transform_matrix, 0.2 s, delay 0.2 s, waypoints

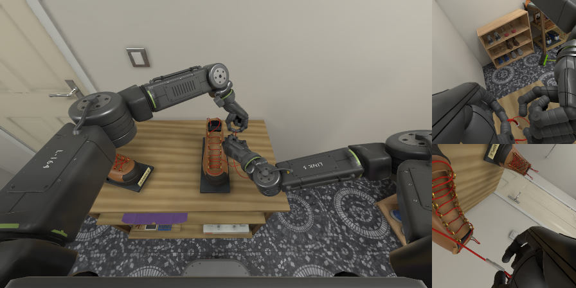R 510 -70 291, 97 -17 -18, 17 99 -2, 6, tips 15 26 91, 15 52 92, 6 36 62, -8 34 55, -18 33 50. L 526 -68 310, -28 13 -95, -13 98 17, 0, tips 15 -34 91, 16 -43 92, 6 -37 54, -8 -35 48, -18 -35 44. Base. Head 0 50. Camera 132 -1 719, 64 0 -77, 0 -100 0
right matrix: -0.185 0.169 0.968 0.510 0.013 0.985 -0.170 -0.070 -0.983 -0.019 -0.185 0.291; gripper: 0.006; thumb: 0.015 0.026 0.091; index: 0.015 0.052 0.092; middle: 0.006 0.036 0.062; ring: -0.008 0.034 0.055; little: -0.018 0.033 0.050
left matrix: -0.951 -0.130 -0.280 0.526 -0.171 0.977 0.127 -0.068 0.257 0.169 -0.952 0.310; gripper: 0.000; thumb: 0.015 -0.034 0.091; index: 0.016 -0.043 0.092; middle: 0.006 -0.037 0.054; ring: -0.008 -0.035 0.048; little: -0.018 -0.035 0.044
base: 0.000 0.000 0.000
head: 0.001 0.874

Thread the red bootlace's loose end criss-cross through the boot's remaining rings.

right matrix: -0.212 0.167 0.963 0.522 -0.016 0.985 -0.174 -0.071 -0.977 -0.052 -0.206 0.291; gripper: 0.007; thumb: 0.015 0.025 0.091; middle: 0.006 0.036 0.061; ring: -0.008 0.033 0.054
left matrix: -0.951 -0.130 -0.280 0.526 -0.171 0.977 0.127 -0.069 0.257 0.168 -0.952 0.310; thumb: 0.016 -0.039 0.088; index: 0.017 -0.038 0.089; middle: 0.005 -0.037 0.054; ring: -0.009 -0.034 0.049; little: -0.018 -0.035 0.043
head: -0.001 0.873
